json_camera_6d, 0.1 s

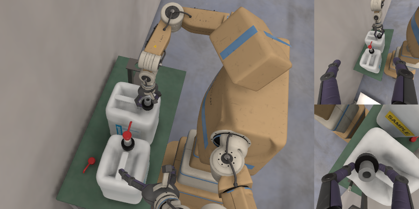R -45 -9 1367, -5 51 86, -93 29 -23, 54, tips 0 -35 146, 0 35 146. L -26 189 814, -31 -29 91, 94 2 33, 126, tips 0 75 146, 0 -74 147. Base. Camera 2072, 4 -51 -86
{"right": {"position": [-0.045, -0.009, 1.367], "rotation": [0.365, 0.807, -0.464, -0.930, 0.291, -0.226], "gripper": 0.054, "thumb": [0.000, -0.035, 0.146], "index": [0.000, 0.035, 0.146]}, "left": {"position": [-0.026, 0.189, 0.814], "rotation": [0.114, -0.958, -0.263, 0.944, 0.022, 0.328], "gripper": 0.126, "thumb": [0.000, 0.075, 0.146], "index": [0.000, -0.074, 0.147]}, "base": [0.000, 0.000, 0.000]}

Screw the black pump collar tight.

{"right": {"position": [-0.045, -0.007, 1.366], "rotation": [0.358, 0.809, -0.467, -0.933, 0.285, -0.221], "gripper": 0.060, "thumb": [0.000, -0.039, 0.146], "index": [0.000, 0.040, 0.146]}, "left": {"position": [-0.026, 0.189, 0.814], "rotation": [0.113, -0.958, -0.262, 0.945, 0.022, 0.328], "gripper": 0.126, "thumb": [0.000, 0.075, 0.146], "index": [0.000, -0.074, 0.147]}, "base": [0.000, 0.000, 0.000]}
